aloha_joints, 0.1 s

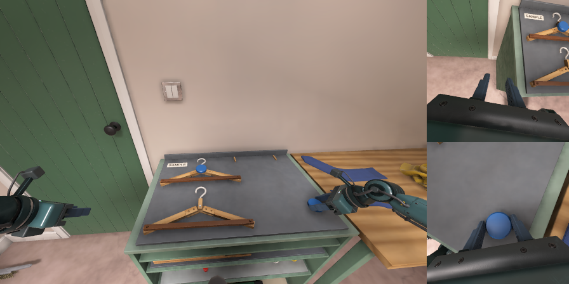R joints 26 71 -38 90 -87 52 -39, 491 -403 30, 41 36 -84, 67 -75 1, 54. L joints 70 110 -84 135 -111 44 29, 360 402 150, 57 -6 -82, -10 -99 0, 35. Torso joints 385. Base. Camera 119 2 536, 85 2 -52, 2 -100 0
[1.228, 1.912, -1.464, 2.360, -1.936, 0.773, 0.510, 0.32, 0.448, 1.234, -0.660, 1.564, -1.526, 0.905, -0.679, 0.50, 0.385, 0.000, 0.000, 0.000]

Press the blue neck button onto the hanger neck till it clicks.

[1.228, 1.913, -1.465, 2.360, -1.935, 0.771, 0.509, 0.32, 0.462, 1.257, -0.651, 1.590, -1.519, 0.927, -0.657, 0.40, 0.385, 0.000, 0.000, 0.000]
